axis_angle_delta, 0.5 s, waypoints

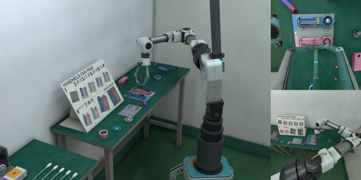R 423 -382 52, 8 11 -99, 49 -87 -6, 17, tips 0 -14 199, 14 8 199, -12 7 199. Base. Camera 550 1823 1097, -3 -90 -44, -100 3 0

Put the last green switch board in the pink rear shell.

position: 2.0 1.3 -1.4; rotation: 0.06 -0.30 0.95 3.4; gripper: 0.2; thumb: 0.0 0.4 -0.1; index: -0.5 -0.4 -0.2; middle: 0.3 -0.1 0.0
base: 0.0 0.0 0.0
